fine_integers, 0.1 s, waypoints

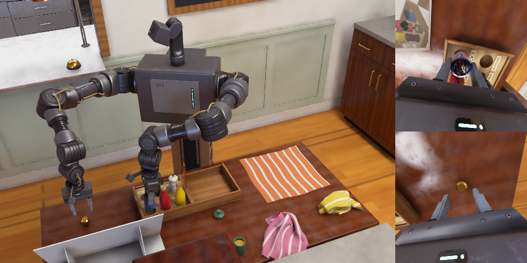R 584 -300 92, 0 0 -100, 49 -87 0, 54. L 496 -46 109, 7 -12 -99, -87 -49 0, 43. Base. Camera 1634 423 1272, -80 -18 -57, -19 98 -4
58428,-30028,9183,30357,7987,-40,5420,49623,-4636,10868,26469,-15415,1846,4283,0,0,0

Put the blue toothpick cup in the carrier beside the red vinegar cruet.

58474,-30061,9123,30356,7988,-37,5420,49568,-4592,10944,26509,-15462,1835,3997,-4,0,-5
